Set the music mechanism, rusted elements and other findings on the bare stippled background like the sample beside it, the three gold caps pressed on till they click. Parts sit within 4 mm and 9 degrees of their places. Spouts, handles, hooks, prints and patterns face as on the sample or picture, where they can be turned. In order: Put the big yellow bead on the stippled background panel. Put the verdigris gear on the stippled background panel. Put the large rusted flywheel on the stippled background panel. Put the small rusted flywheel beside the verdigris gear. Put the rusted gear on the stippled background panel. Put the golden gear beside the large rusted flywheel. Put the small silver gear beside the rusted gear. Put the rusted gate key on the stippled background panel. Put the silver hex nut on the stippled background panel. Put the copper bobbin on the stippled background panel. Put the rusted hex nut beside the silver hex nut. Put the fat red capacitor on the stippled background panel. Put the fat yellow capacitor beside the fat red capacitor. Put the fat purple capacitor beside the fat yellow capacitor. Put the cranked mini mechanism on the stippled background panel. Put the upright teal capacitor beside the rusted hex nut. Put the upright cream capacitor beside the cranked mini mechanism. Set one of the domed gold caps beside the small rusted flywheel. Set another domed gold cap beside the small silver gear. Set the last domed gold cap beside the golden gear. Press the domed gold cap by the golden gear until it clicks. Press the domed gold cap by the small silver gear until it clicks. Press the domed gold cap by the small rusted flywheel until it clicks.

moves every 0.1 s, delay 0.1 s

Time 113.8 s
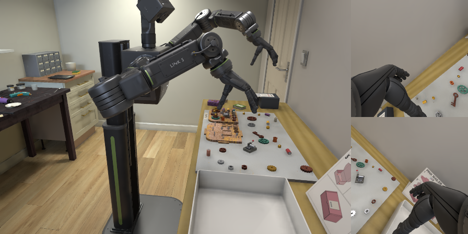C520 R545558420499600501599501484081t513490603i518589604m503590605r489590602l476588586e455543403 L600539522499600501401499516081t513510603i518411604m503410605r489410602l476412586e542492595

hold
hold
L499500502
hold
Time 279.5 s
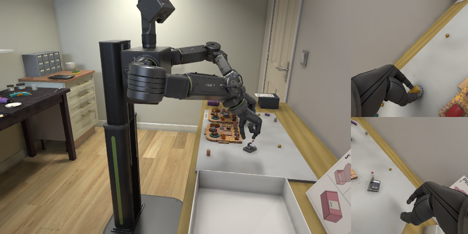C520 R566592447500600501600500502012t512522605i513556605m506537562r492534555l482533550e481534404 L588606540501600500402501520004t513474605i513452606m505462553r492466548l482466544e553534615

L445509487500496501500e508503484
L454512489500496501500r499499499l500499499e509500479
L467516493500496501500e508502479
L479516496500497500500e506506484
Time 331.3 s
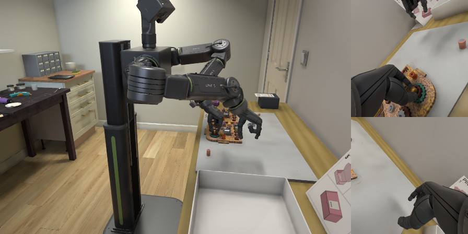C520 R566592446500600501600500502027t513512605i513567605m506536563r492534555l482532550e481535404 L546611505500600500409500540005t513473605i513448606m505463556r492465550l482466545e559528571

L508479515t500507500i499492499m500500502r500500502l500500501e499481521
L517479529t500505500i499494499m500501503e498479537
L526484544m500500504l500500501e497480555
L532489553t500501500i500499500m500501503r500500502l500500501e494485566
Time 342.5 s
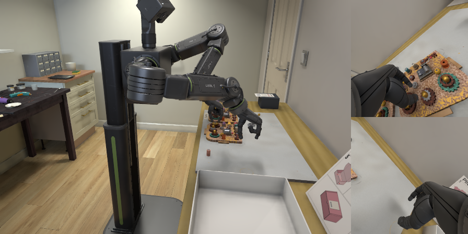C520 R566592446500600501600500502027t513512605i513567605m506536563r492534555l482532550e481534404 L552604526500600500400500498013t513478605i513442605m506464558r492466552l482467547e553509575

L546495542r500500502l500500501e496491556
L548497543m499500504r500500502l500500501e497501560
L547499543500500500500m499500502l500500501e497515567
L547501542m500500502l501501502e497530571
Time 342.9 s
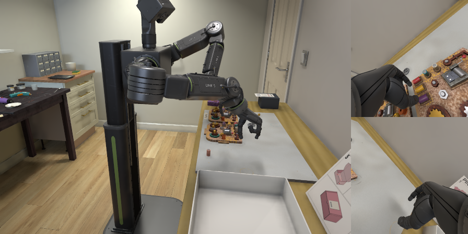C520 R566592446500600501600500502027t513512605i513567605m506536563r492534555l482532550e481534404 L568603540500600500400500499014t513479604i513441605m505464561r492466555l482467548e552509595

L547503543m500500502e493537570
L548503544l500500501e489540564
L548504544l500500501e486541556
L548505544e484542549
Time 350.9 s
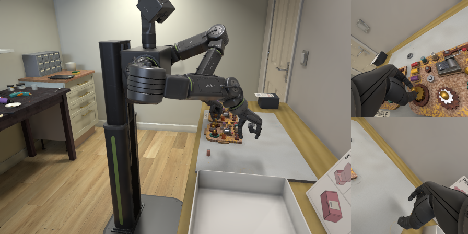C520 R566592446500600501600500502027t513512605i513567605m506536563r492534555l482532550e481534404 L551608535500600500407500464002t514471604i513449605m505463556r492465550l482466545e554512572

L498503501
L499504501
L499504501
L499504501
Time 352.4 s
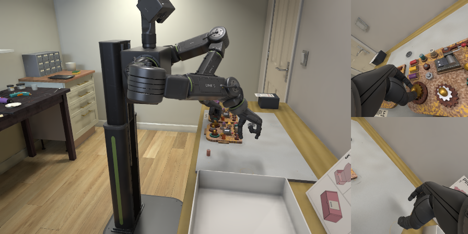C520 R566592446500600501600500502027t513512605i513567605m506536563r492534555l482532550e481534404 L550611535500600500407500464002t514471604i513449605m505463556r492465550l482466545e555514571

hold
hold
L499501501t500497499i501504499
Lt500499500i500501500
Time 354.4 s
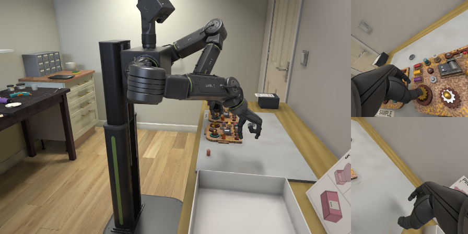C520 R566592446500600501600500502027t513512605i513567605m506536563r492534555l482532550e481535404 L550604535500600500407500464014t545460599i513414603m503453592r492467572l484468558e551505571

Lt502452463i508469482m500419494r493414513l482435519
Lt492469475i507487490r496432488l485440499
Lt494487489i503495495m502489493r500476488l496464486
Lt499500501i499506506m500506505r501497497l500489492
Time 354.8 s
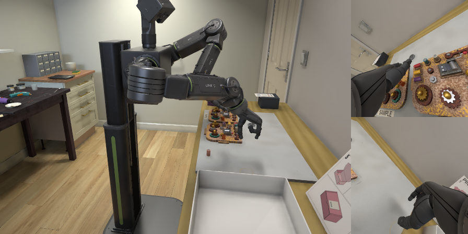C520 R566592446500600501600500502027t513512605i513567605m506536563r492534555l482532550e481535404 L550604536500600500407500464024t551415563i522383585m503374589r485383587l465402577e551505571

Lt498512509i493531520m499540517r501517510l502503502
Lt490523511i492559522m500575499r503558508l506534513
Lt479533506i496565512m502573471r506578480l513562497
Lt472535496i499544501m503545460r505559458l513558472
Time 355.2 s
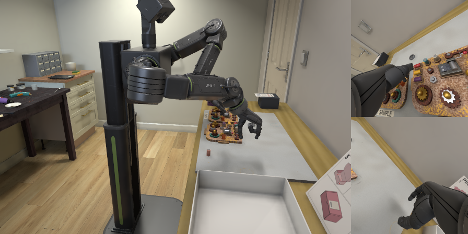C520 R566592446500600501600500502027t513512605i513567605m506536563r492534555l482532550e481535404 L550604536500600500407500464000t540436575i513436608m503449592r488443595l477435587e551505571

Lt480524493i501520497m502514474l504532464
Lt488514495i500505499r501503482l503507478
Lt494504497i500502499m500501495r500500494l503500493
Lt497502498i500503499l502500497
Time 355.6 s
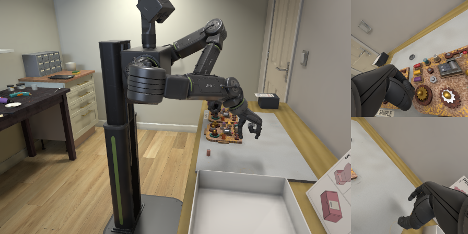C520 R566592446500600501600500502027t513512605i513567605m506536563r492534555l482532550e481535404 L550604536500600500407500464000t520461569i514456606m505463566r492466557l480468552e551505571

L500501501t498502499r500500499
L500502501500501500500t499502499i500502499
L500504501500502500500i500501500
L500504501500503500500i500501500
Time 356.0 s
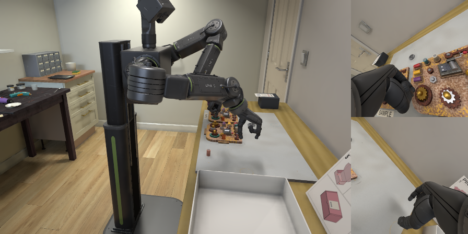C520 R566592446500600501600500502027t513512605i513567605m506536563r492534555l482532550e481535404 L550605536500600500406500465000t518463568i514460604m505464563r492466555l482468550e551506571

L500504501500503500500
L500504501500503500500
hold
hold
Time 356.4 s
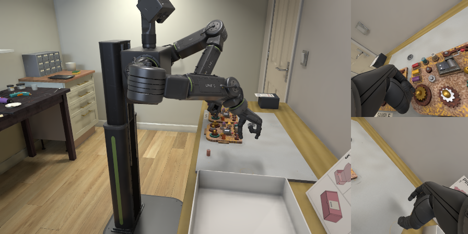C520 R566592446500600501600500502027t513512605i513567605m506536563r492534555l482532550e481535404 L550606536500600500405500468000t518463567i515460604m505464563r492466555l482468550e551506571

Li500499500
hold
Li500499500
hold
L500501501i500499501
L500503501
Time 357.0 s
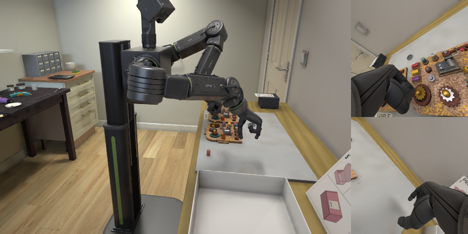C520 R566592446500600501600500502027t513512605i513567605m506536563r492534555l482532550e481535404 L550606535500600500405500468000t518463567i515462604m505464563r492466555l482468550e551507571

L500504500
L499505501i500499500
L499505501
L499504501
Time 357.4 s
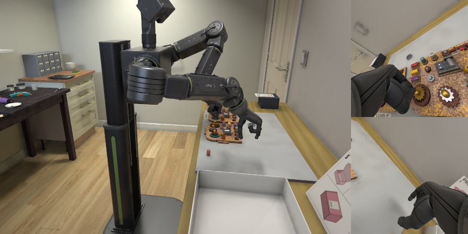C520 R566592446500600501600500502027t513512605i513567605m506536563r492534555l482532550e481535404 L551608535500600500405500468000t518463567i515461604m505464563r492466555l482468550e552508570

L499503501
Li499497501
L499501501
hold
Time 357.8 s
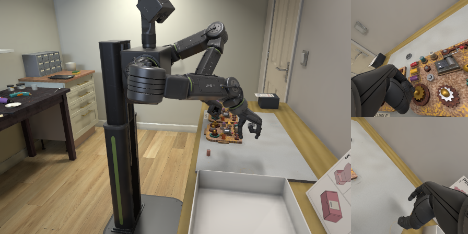C520 R566592446500600501600500502027t513512605i513567605m506536563r492534555l482532550e481535404 L551609535500600500405500468000t518463567i515460604m505464563r492466555l482468550e552509570

hold
L499504501
L499508501
L499511501
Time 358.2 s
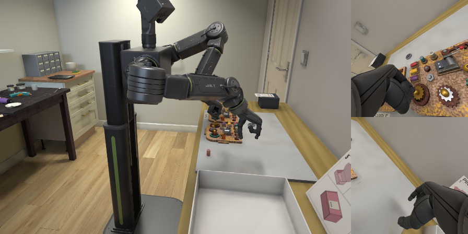C520 R566592446500600501600500502027t513512605i513567605m506536563r492534555l482532550e481534404 L551609535500600500405501468000t518463567i515460604m505464563r492466555l482468550e552509570

L499513501i499497501
L498511501i499498500
Li500502499
L497506500i500502499
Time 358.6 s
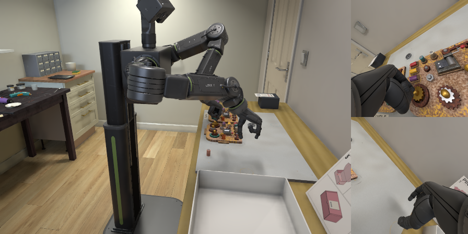C520 R566592447500600501600500502027t513512605i513567605m506536563r492534555l482532550e481534404 L551610536501600500405501468000t518463567i514458604m505464563r492466555l482468550e553510570

L497502500
L497498500i500503499
L497496500i501505499e498495500
L497496500i501506498e498495500
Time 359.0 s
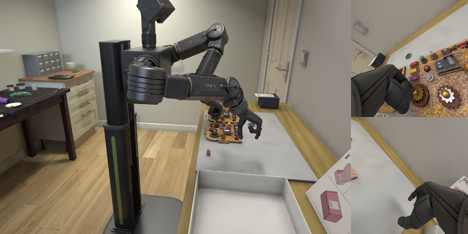C520 R566592446500600501600500502027t513512605i513567605m506536563r492534555l482532550e481535404 L551610535501600500405501468000t518463567i514458604m505464563r492466555l482468550e553510570

Li501507497e499497499
Li501505498
hold
hold
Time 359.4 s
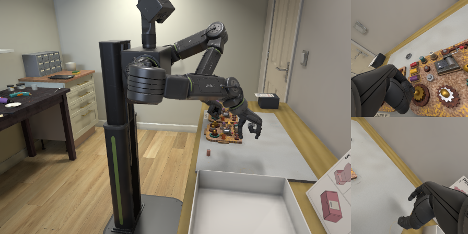C520 R566592446500600501600500502027t513512605i513567605m506536563r492534555l482532550e481534404 L551609535500600500405500468000t518463567i515464602m505464563r492466555l482468550e552509570

L498495499i499497502
L497491495
L494488485i499497501
L492490476i500498501
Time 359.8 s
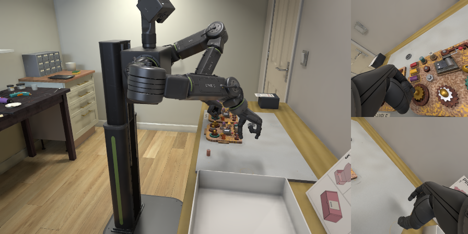C520 R566592446500600501600500502027t513512605i513567605m506536563r492534555l482532550e481534404 L550607534500600500405500468000t518463567i515461604m505464563r492466555l482468550e551507569

L490495469e499508480
L489500468499500500500e503517481
L490504474e504519484
L493506482e503516486
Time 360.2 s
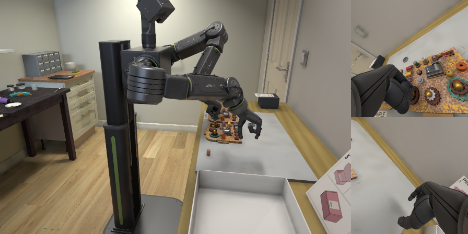C520 R566592446500600501600500502027t513512605i513567605m506536563r492534555l482532550e481535404 L547606524500600500405500468000t518463567i515459605m505464563r492466555l482468550e551511562

L496506491
L498506497
L499505500
L499505501
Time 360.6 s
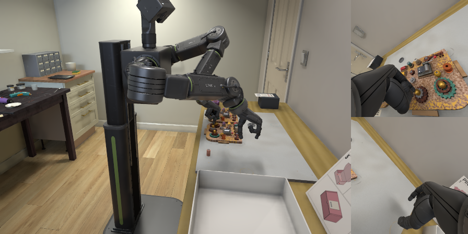C520 R566592446500600501600500502027t513512605i513567605m506536563r492534555l482532550e481534404 L546608520500600500405500468000t518463567i515459605m505464563r492466555l482468550e552514560

hold
hold
L499501501
hold
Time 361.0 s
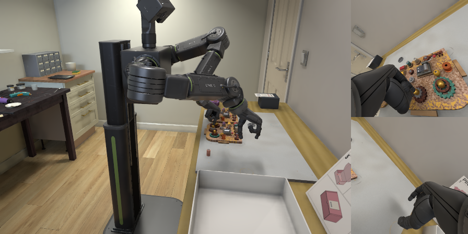C520 R566592446500600501600500502027t513512605i513567605m506536563r492534555l482532550e481534404 L546609520500600500405500468000t518463567i515459605m505464563r492466555l482468550e552515560

hold
L499504501i499500500
L499507501
L499510501
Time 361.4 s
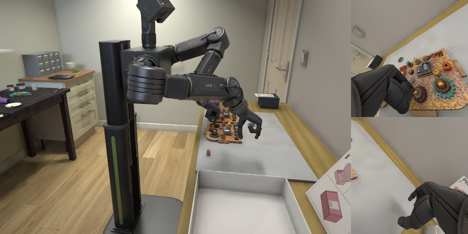C520 R566592446500600501600500502027t513512605i513567605m506536563r492534555l482532550e481534404 L546609520500600500405500468000t518463567i515460605m505464563r492466555l482468550e552515560

L498513501
L498512501
hold
L497508501
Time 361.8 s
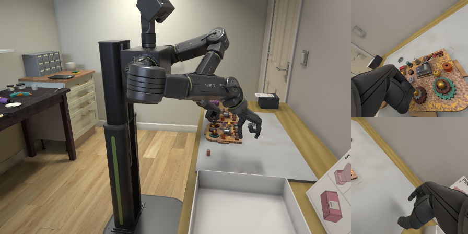C520 R566592447500600501600500502027t513512605i513567605m506536563r492534555l482532550e481534404 L546609520501600499405501468000t518463567i515461604m505464563r492466555l482468550e552516559

L497505501
L497502501
L498499501
L498498501
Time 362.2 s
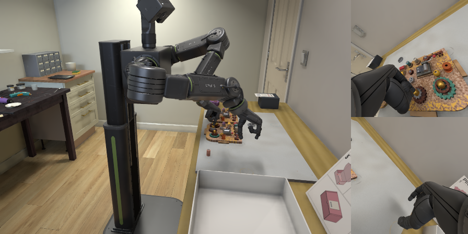C520 R566592446500600501600500502027t513512605i513567605m506536563r492534555l482532550e481534404 L546609520501600500405501468000t518463567i514460605m505464563r492466555l482468550e552515560

hold
hold
hold
hold
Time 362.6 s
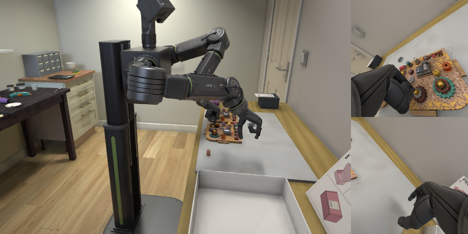C520 R566592446500600501600500502027t513512605i513567605m506536563r492534555l482532550e481534404 L546609520500600500405500468000t518463567i514459605m505464563r492466555l482468550e552515560

L499495499500502500500
L499491495500504500500
L499489485500507500500
L498491477500509500500
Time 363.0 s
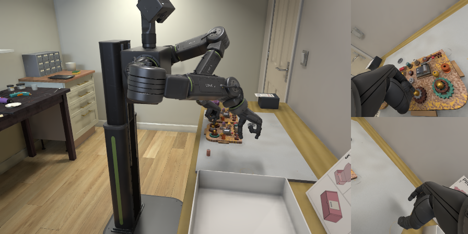C520 R566592446500600501600500502027t513512605i513567605m506536563r492534555l482532550e481534404 L546607518500600500404500472000t518463567i514459605m505464563r492466555l482468550e552514560

L498495470500511500500e497505487
L498499468500511500500e499509487
L499503474500510500500e501512490
L499506481499509500500e502513493
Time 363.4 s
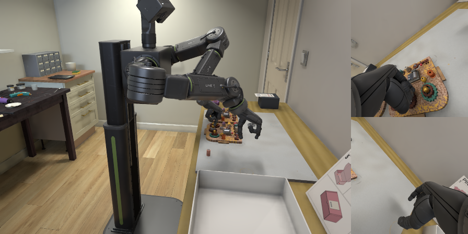C520 R566592446500600501600500502027t513512605i513567605m506536563r492534555l482532550e481534404 L545606508500600501401500484000t518463567i514459605m505464563r492466555l482468550e551516555

L500507490e502511496
L499507496e503509499
L499505500
L499504501
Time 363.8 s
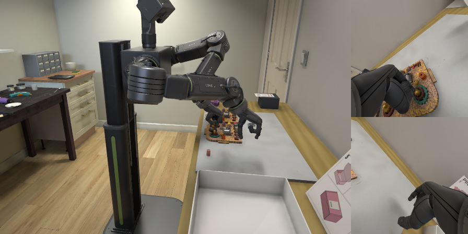C520 R566592446500600501600500502027t513512605i513567605m506536563r492534555l482532550e481534404 L545608505500600500401500489000t518463567i514459605m505464563r492466555l482468550e551518554

hold
hold
hold
L499504501
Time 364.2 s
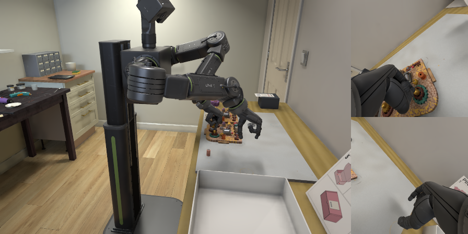C520 R566592446500600501600500502027t513512605i513567605m506536563r492534555l482532550e481534404 L545609505500600500401500489000t518463567i514460605m505464563r492466555l482468550e552519554

L499507501
L499511502
L498513501
L498513501
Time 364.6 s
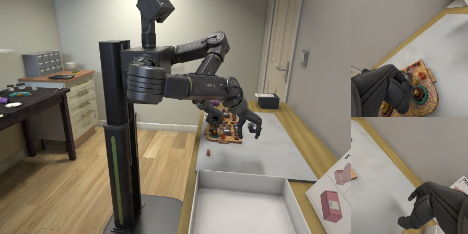C520 R566592447500600501600500502027t513512605i513567605m506536563r492534555l482532550e481534404 L546610505501600499401501489000t518463567i514459605m505464563r492466555l482468550e552520554

L497510501i500501500
L496506501
L496503501501501501500
L496500500
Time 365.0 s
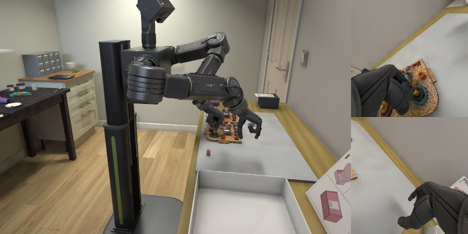C520 R566592446500600501600500502027t513512605i513567605m506536563r492534555l482532550e481535404 L546610505501600500401501489000t518463567i514459605m505464563r492466555l482468550e552520554

L497497501
Li500502499
hold
hold
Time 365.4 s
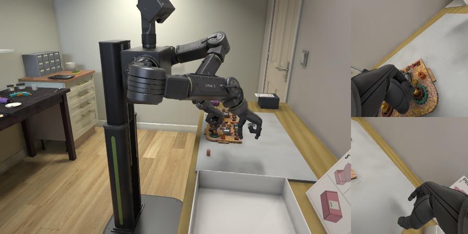C520 R566592446500600501600500502027t513512605i513567605m506536563r492534555l482532550e481535404 L545609505500600500401500489000t518463567i514458605m505464563r492466555l482468550e552520554

L498493501i501504499
L499486502500502500500
L503477505500508500500i500502499
L508473509500515500500i500499500
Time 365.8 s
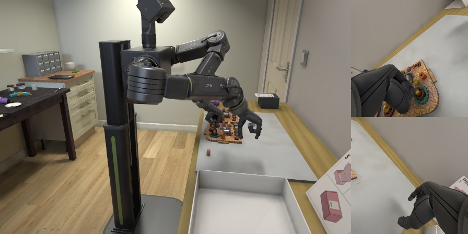C520 R566592446500600501600500502027t513512605i513567605m506536563r492534555l482532550e481534404 L545605505500600500400500492000t518463567i515462604m505464563r492466555l482468550e552517556

L517473517499520500500
L525477525499523500500i500499501
L533483534500524500500
L537488538500524500500
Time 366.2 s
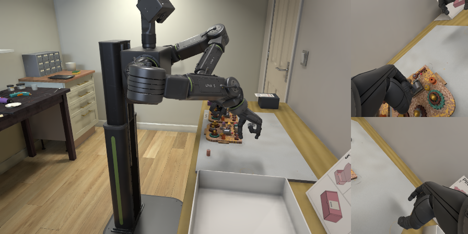C520 R566592446500600501600500502027t513512605i513567605m506536563r492534555l482532550e481534404 L553597512500600500402500518000t518463567i515462604m505464563r492466555l482468550e553510574

L539493541500524500500i499498501
L539496540500524500500
L536499537500523500500e493513568
L531500532500521499500e493521561
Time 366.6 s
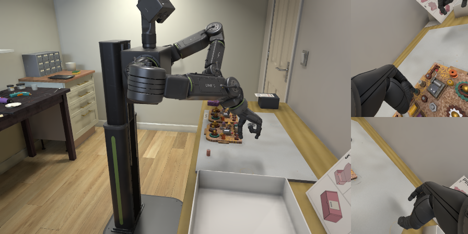C520 R566592446500600501600500502027t513512605i513567605m506536563r492534555l482532550e481534404 L567596525499600500410499544000t518463567i514460604m505464563r492466555l482468550e552509599

L524501525500519499500e493524551
L518501519500517499500e493520537
L510500511e495512523
hold
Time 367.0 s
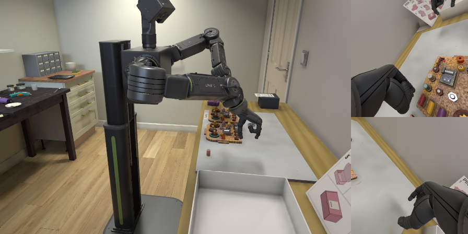C520 R566592447500600501600500502027t513512605i513567605m506536563r492534555l482532550e481535404 L574596532500600500421500562000t518463567i515460604m505464563r492466555l482468550e550516614

L500500502500502500500
hold
L499500501500500500500
hold
